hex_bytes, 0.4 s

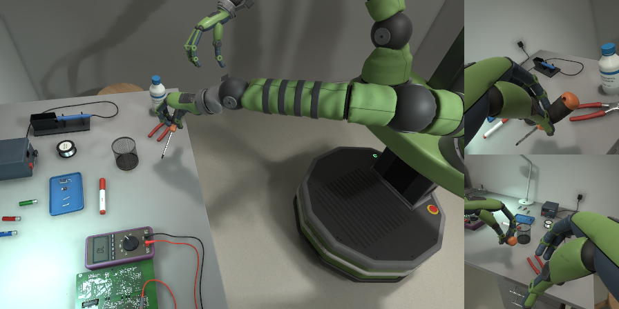R -17 618 881, 1 88 -48, -93 -17 -32, 64, tips 15 -1 145, 23 78 144, 6 78 144. L -105 699 697, -24 95 19, 95 27 -15, 17, tips 15 -26 146, 24 -59 144, 6 -56 144. Camera 835, 6 76 64, 100 -8 0

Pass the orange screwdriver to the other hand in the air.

9459BD7B768BB0390B8238008127FF8007F37FB8007F17FA8F07B46918BDB206D6FC17FE7E48007F781D7FD80A81D7F3
